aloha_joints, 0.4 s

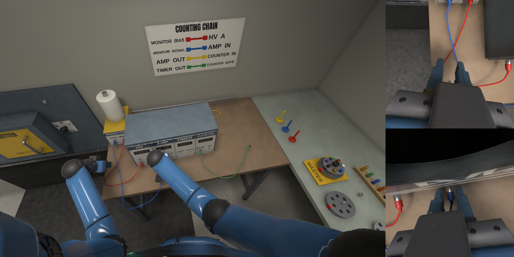R joints -46 25 63 -16 -66 37, 525 160 65, 45 10 -89, 21 -98 0, 26. L joints 37 2 101 19 -79 -37, 478 426 105, 50 0 -86, -1 -100 0, 26. Torso joints 806. Base. Head 0 52. Camera 97 -14 876, 62 1 -79, 0 -100 -1
[0.650, 0.026, 1.764, 0.324, -1.376, -0.649, 0.27, -0.805, 0.441, 1.093, -0.287, -1.155, 0.654, 0.28, 0.806, 0.000, 0.000, 0.000, -0.001, 0.909]

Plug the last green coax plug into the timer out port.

[0.649, 0.027, 1.763, 0.323, -1.376, -0.648, 0.27, -0.792, 0.352, 1.339, -0.281, -1.321, 0.634, 0.33, 0.806, 0.000, 0.000, 0.000, 0.000, 0.910]
